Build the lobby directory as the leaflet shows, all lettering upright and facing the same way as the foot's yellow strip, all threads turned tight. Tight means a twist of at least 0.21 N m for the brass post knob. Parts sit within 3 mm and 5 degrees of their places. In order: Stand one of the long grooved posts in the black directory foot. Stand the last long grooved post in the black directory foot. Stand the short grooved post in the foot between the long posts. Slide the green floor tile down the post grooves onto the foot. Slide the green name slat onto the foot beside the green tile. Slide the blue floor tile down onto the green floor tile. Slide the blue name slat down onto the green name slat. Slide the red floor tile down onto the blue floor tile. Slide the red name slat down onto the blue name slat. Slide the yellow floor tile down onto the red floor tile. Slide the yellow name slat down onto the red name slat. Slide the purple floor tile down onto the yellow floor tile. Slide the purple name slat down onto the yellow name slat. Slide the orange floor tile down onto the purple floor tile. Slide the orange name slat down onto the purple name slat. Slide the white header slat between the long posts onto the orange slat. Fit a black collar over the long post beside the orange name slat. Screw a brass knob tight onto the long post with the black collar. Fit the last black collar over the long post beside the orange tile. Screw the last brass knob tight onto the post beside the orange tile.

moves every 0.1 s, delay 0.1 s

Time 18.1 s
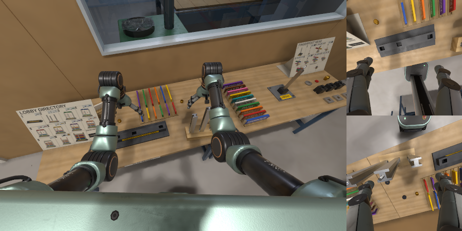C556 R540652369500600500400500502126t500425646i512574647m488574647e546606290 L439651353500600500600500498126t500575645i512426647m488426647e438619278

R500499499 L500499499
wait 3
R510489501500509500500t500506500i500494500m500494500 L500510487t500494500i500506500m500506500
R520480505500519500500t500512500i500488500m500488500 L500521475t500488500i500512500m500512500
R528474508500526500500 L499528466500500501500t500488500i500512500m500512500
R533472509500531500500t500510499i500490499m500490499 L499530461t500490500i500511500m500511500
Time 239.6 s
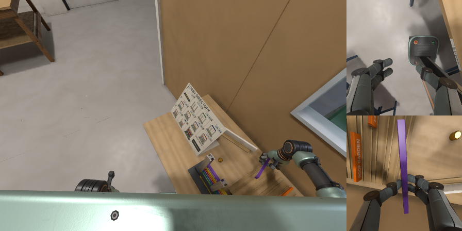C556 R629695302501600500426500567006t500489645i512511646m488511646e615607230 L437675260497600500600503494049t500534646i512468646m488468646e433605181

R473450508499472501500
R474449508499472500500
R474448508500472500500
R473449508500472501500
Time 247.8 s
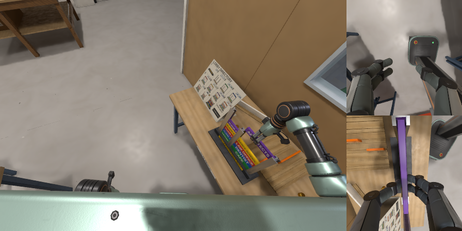C556 R605659320496600496408495460006t500488645i512511646m488511646e612609244 L437675260497600500600503494049t500534646i512468646m488468646e433605181

R499510500
R499505499
hold
hold
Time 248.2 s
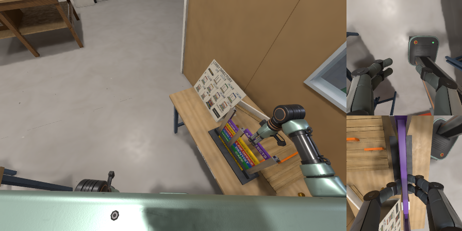C556 R605663320496600496408495460006t500488645i512511646m488511646e610611243 L437675260497600500600503494049t500534646i512468646m488468646e433605181

hold
R499511500
R499523500
R499529500
R499528500
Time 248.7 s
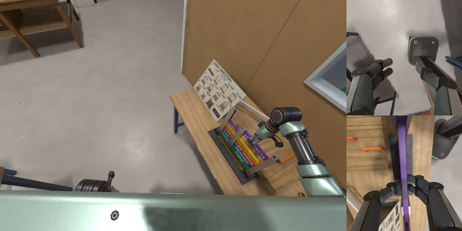C556 R605669320496600496408495460006t500488645i512511646m488511646e607613243 L437675260497600500600503494049t500534646i512468646m488468646e433605181

R499522500
R499513499
R500505499
hold
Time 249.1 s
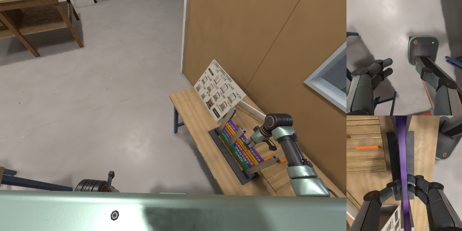C556 R605679320496600496408495460006t500488645i512511646m488511646e602617243 L437675260497600500600503494049t500534646i512468646m488468646e433605181

hold
hold
Rt500511495i500490496m500490496
R499498500t500501500i500499500m500499500
R499497499t500499500i500501500m500501500
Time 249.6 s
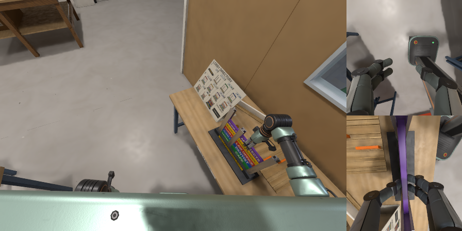C556 R605679320497600496408495460006t500488645i512511646m488511646e602617243 L437675260497600500600503494049t500534646i512468646m488468646e433605181

R499495499t500498500i500503500m500503500
R498484499t500497499i500504499m500504499
R494474497t500492500i500508500m500508500
R478478490t500492500
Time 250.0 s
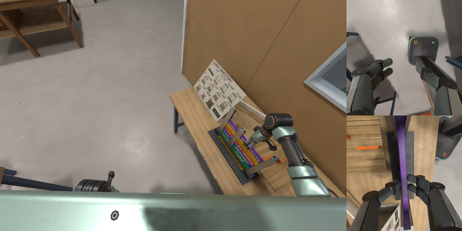C556 R605676320497600496408495460012t500485645i512514646m488514646e603616243 L437675260497600500600503494049t500534646i512468646m488468646e433605181

R462489482
R460495482
R467497485
R481498492
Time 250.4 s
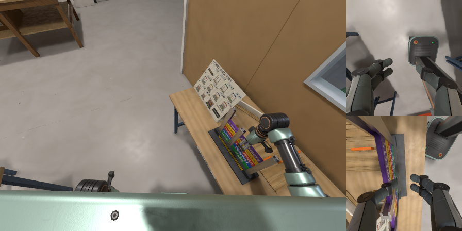C556 R592670315497600497408496460026t500477645i512521647m488521647e599619238 L437675260497600500600503494049t500534646i512468646m488468646e433605181

hold
R500500500
hold
hold
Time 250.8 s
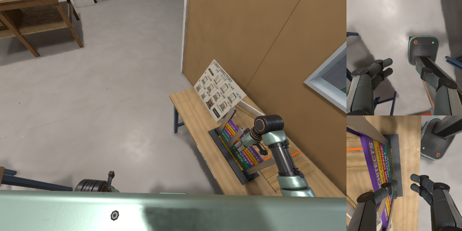C556 R587670313497600496408496460026t500477645i512521647m488521647e596621236 L437675260497600500600503494049t500534646i512468646m488468646e433605181

hold
B501496503
B501484510
B502468520
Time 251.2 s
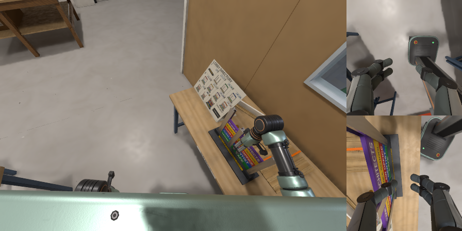C556 R587670313497600496408496460026t500477645i512521647m488521647e596621237 L437675260497600500600503494049t500534646i512468646m488468646e434605181

B503456527
B503453529
B502457526
B502469519
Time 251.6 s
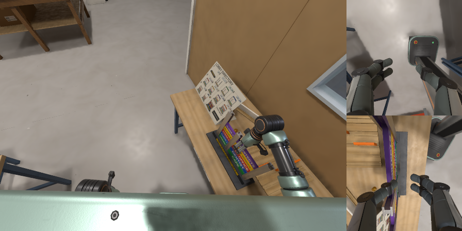C556 R588670313497600496408495460026t500477645i512521647m488521647e596621237 L437675260497600500600503494049t500534646i512468646m488468646e434605181

B501487509
hold
hold
hold
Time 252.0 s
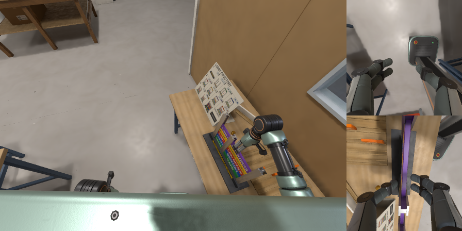C556 R585670313496600496408495460026t500477645i512521647m488521647e592621236 L435674259496600500600504494049t500534646i512468646m488468646e428605181

hold
hold
hold
hold
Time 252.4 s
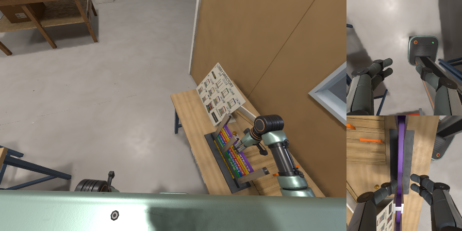C556 R587670313497600496408496460026t500477645i512521647m488521647e596621237 L437675260497600500600503494049t500534646i512468646m488468646e433605181

hold
hold
R508496501500509500500
R521496503500518500500
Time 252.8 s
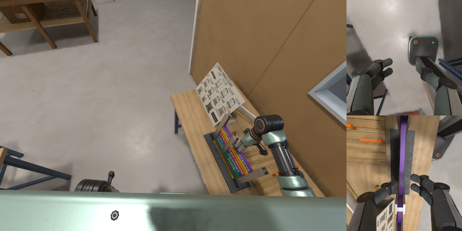C556 R587670313497600496408495460026t500477645i512521647m488521647e596621236 L437675260497600500600503494049t500534646i512468646m488468646e433605181

R532501504501525499500
R538507502501529499500
R540517498501530499500
R539525495501530499500
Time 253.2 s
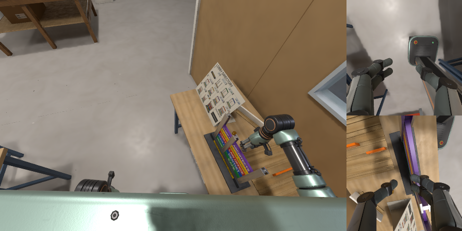C556 R599671314497600498400497495026t500477645i512521647m488521647e607614236 L437675260497600500600503494049t500534646i512468646m488468646e432605181

R536530492500531499500
R532534489500531499500
R526536486501531499500
R522537484500531499500
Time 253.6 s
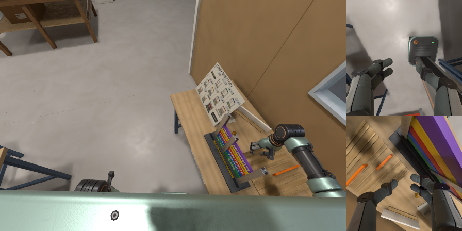C556 R616684311497600499409498541026t500477645i512521647m488521647e612610234 L437675260497600500600503494049t500534646i512468646m488468646e433605181

R520538482500531499500
R519538482500531498500
R519535483500529498500
R517533484500528499500
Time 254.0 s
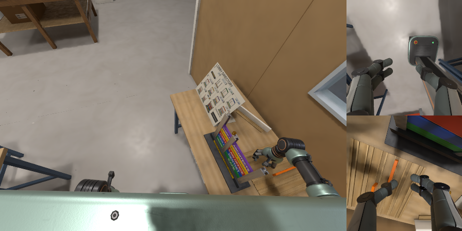C556 R625699305498600500434499575026t500477645i512521647m488521647e609612233 L437675260497600500600503494049t500534646i512468646m488468646e433605181

R514526487500522499500
R510519491500516499500
R505509496500509499500
R501502498
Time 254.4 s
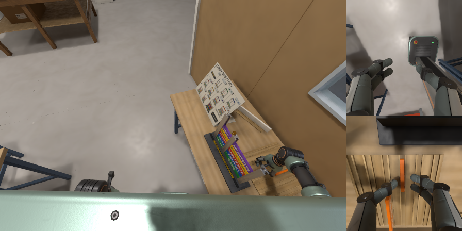C556 R632714298499600500468500595026t500477645i512521647m488521647e606614235 L437675260497600500600503494049t500534646i512468646m488468646e433605181

hold
hold
R499499500
hold
R499501500t500503500i500497500m500497500
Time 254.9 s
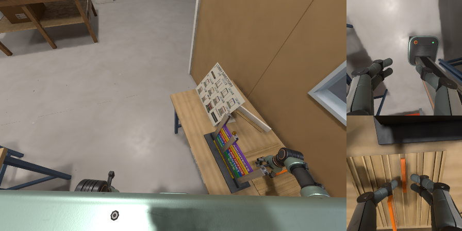C556 R633714298500600500471500596026t500477645i512521647m488521647e606614235 L437675260497600500600503494049t500534646i512468646m488468646e433605181

R500512499t500505499i500496499m500496499
R501523499500501500500t500503500i500498500m500498500
R500524500t500506498i500495498m500495498
R500519500t500499500i500501500m500501500
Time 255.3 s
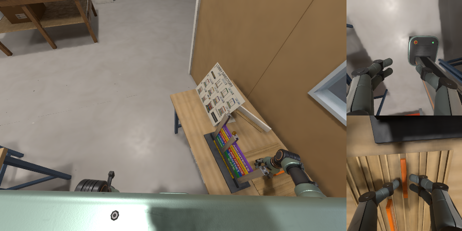C556 R633721298499600500472500596020t500481645i512518646m488518646e604616240 L437675260497600500600503494049t500534646i512468646m488468646e433605181

R500510500t500499501i500500501m500501501
Ri500502501m500502501
hold
hold
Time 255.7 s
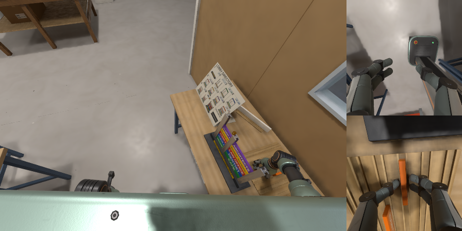C556 R633725298500600500471500596021t500480646i512518647m488519647e601617245 L437675260497600500600503494049t500534646i512468646m488468646e433605181

hold
hold
R499500500t500505500i500496500m500496500
Rt500506500i500495500m500495500
Rm500495500
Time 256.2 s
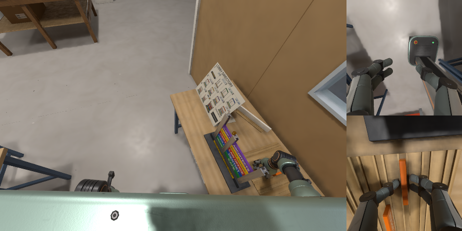C556 R633725298500600500471500596020t500481646i512518646m488518647e601617245 L437675260497600500600503494049t500534646i512468646m488468646e433605181

R499499500t500506500i500495500m500495500
Rt500506500i500495500m500495500
Rt500501500i500495500m500495500
Rt500506497i500497498m500496498
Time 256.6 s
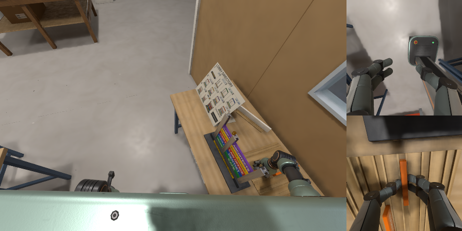C556 R633726298500600500471500596009t500487646i512513647m488513647e601617245 L437675260497600500600503494049t500534646i512468646m488468646e433605181

R500498500t500515492i500490495m500489495
R500489500t500525487i500484492m500483492
R500478500t500526486i500482492m500481491
R498467500500497500500t500524487i500482492
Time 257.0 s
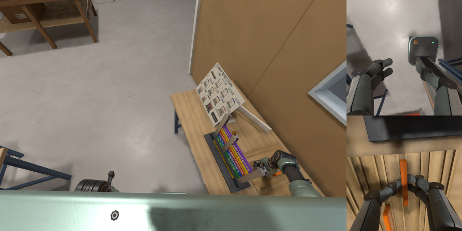C556 R633725298500600500472500596007t500488645i512512646m488512647e601617243 L437675260497600500600503494049t500534646i512468646m488468646e433605181

R496459502500493500500
R491453506500484500500
R486450511500475500500
R484450513500471500500
